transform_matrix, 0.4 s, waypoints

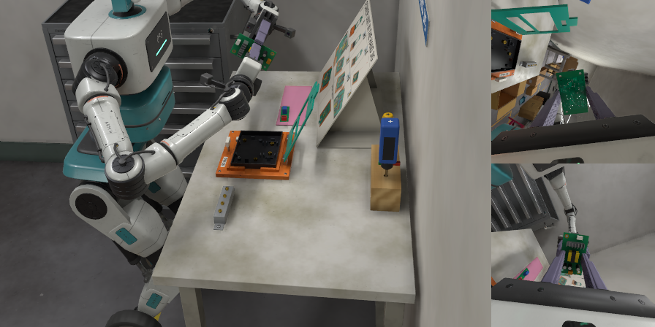R 405 -22 280, 0 100 1, 49 -1 87, 41. L 405 5 280, 0 -100 0, 50 0 87, 63. Base. Camera 699 -1531 1000, -18 80 -57, 98 17 -7
right matrix: -0.870 0.492 0.001 0.405 -0.003 -0.006 1.000 -0.022 0.492 0.870 0.007 0.280; gripper: 0.041
left matrix: 0.866 0.500 0.001 0.405 0.001 0.001 -1.000 0.005 -0.500 0.866 0.000 0.280; gripper: 0.063
base: 0.000 0.000 0.000

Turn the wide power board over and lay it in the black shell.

right matrix: -0.870 0.493 0.001 0.405 -0.002 -0.006 1.000 -0.022 0.493 0.870 0.007 0.280; gripper: 0.020
left gripper: 0.082
